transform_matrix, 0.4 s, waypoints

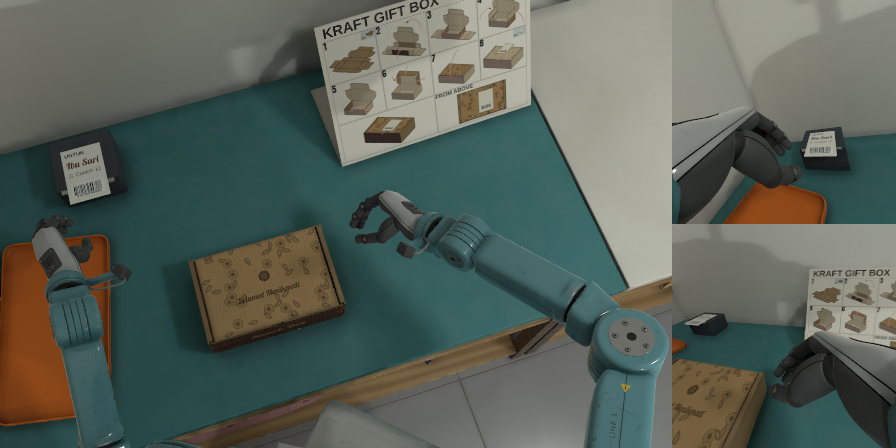R 545 107 139, -26 61 -74, 92 38 -1, 12, tips 15 33 124, 21 60 125, 4 61 125. L 426 581 159, 58 10 -81, -39 -83 -39, 27, tips 15 -25 125, 21 -68 125, 4 -68 125. Base. Camera 66 48 1338, 37 8 -93, 21 -98 0
right matrix: -0.280 0.924 -0.261 0.545 0.690 0.383 0.614 0.107 0.667 -0.008 -0.745 0.139; gripper: 0.012; thumb: 0.015 0.033 0.124; index: 0.021 0.060 0.125; middle: 0.004 0.061 0.125
left matrix: 0.713 -0.395 0.579 0.426 -0.543 -0.834 0.100 0.581 0.443 -0.386 -0.809 0.159; gripper: 0.027; thumb: 0.015 -0.025 0.125; index: 0.021 -0.068 0.125; middle: 0.004 -0.068 0.125
base: 0.000 0.000 0.000

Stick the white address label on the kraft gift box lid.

right middle: 0.004 0.060 0.126
left matrix: 0.579 -0.477 0.661 0.448 -0.793 -0.518 0.321 0.578 0.189 -0.710 -0.678 0.130; thumb: 0.015 -0.026 0.125; index: 0.021 -0.067 0.126; middle: 0.004 -0.067 0.125
